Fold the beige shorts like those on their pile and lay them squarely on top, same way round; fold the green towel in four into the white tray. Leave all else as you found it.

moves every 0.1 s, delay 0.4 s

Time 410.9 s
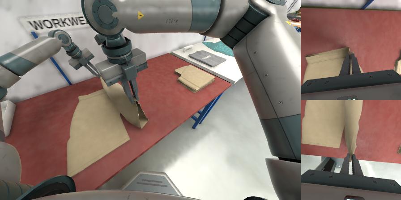C547 R488575318508599506580490559010e566514329 L416602399530593522575463555007e362555308 E505547

R519499508 L518498507 B492513500
R520499507 L520498507 B492514499
R520499507 L520498508 B492514499
R520499508 L520498508 B491514500
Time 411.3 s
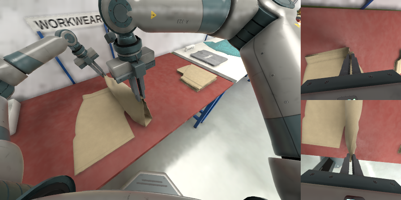C547 R494574320508599506580490559010e572515329 L422602402531593522575463555007e366555312 E505547

R519499508 L519499508 B491514501
R520499508 L520498508 B491515500
R520499508 L520498508 B491515500
R521499508 L520498508 B491515500
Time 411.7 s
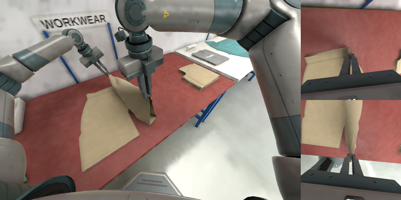C547 R500574324508599506580490559010e579516328 L429602405531593522575463555007e370554316 E505547

R521499508 L520498508 B491515500
R521499508 L521498508 B491515499
R520499508 L521499508 B491515500
R520499508 L521499509 B491515500
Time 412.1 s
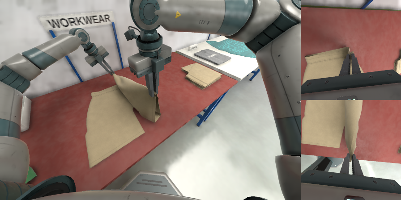C547 R507574327508599506580490559010e586518327 L435602409531593522575463555007e374554320 E505547

R520499508e518502495 L520499509 B491515500
R521499508 L520498508 B491515500
R521499508 L520498508 B492515500
R521499508 L520498508 B492515500
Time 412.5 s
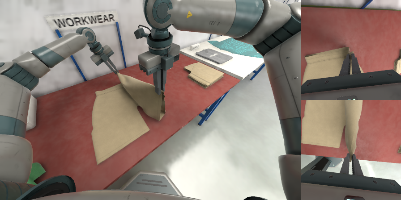C547 R514574330508599506580490559010e592519326 L442602412531593522575462555007e380554325 E505547

R520499508 L521499508 B491515500
R520499508 L520499508 B491515500
R520498507e510505496 L520498507e521496512 B491515500
R520498507e516504494 L519498508 B491514500
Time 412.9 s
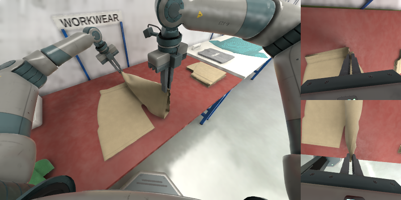C547 R521574334508599506580490559010e599520324 L449602415531593522575462555007e385554329 E505547

R520499507 L519499508 B491514499
R520499507 L520498508 B492514499
R519499508 L520498508 B492514500
R518499508 L519498508 B492514500
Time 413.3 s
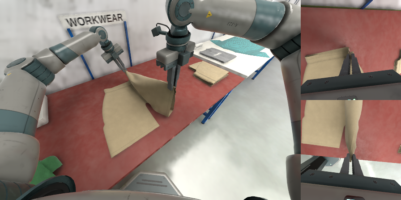C547 R528574337509599506580490559010e605522322 L456602419531593521575463555007e391553332 E505547

R518499507 L518498507 B492513500
R518499507 L518498507 B492513500
R518499507 L517498507 B492513500
R518499507 L517499507 B493513500
